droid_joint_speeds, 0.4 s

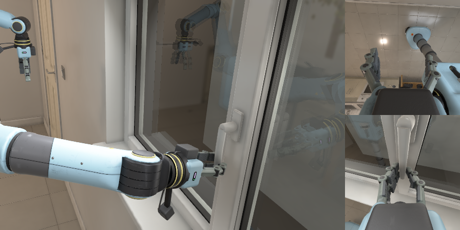R joints -24 116 50 17 50 96, 570 -695 1427, 93 24 -29, 26 -96 6, 18. L joints 16 146 131 145 -72 23, 265 334 1345, 0 0 -100, 0 -100 0, 104. Torso joints 567. Camera 177 -1151 1800, 46 79 -40, 88 -48 7

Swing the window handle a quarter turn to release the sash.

[-0.13, 0.10, -0.23, -0.11, -0.03, -0.45, 1.00, -0.01, 0.02, 0.00, 0.02, 0.01, -0.01, 0.00, 0.000]
